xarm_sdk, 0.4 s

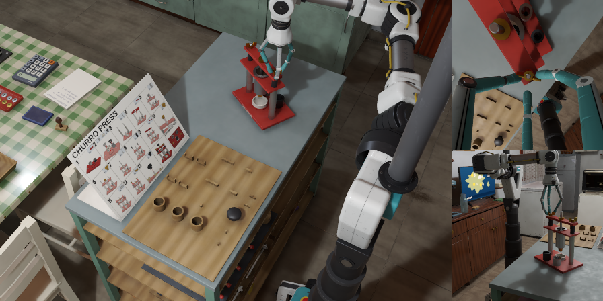R 479 -437 263, 0 0 -100, -100 0 0, 29, tips 0 -19 199, 22 9 200, -18 10 200. Base. Camera -22 767 1461, 31 -54 -78, -87 -50 0
arm.set_servo_cartesian([478.8, -437.0, 263.1, -180.0, 0.1, -89.8])
arm.set_gripper_position(143)
arm.move_thumb(0.0, -18.9, 199.1)
arm.move_index(22.2, 9.2, 200.3)
arm.move_middle(-17.8, 9.8, 199.8)
base.move(0.0, 0.0, 0.0)

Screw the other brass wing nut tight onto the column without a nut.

arm.set_servo_cartesian([480.0, -439.3, 261.7, -180.0, 0.1, -92.3])
arm.set_gripper_position(137)
arm.move_thumb(0.0, -26.4, 201.1)
arm.move_index(4.9, 13.1, 196.9)
arm.move_middle(-18.1, 9.9, 199.8)
base.move(0.0, 0.1, 0.0)
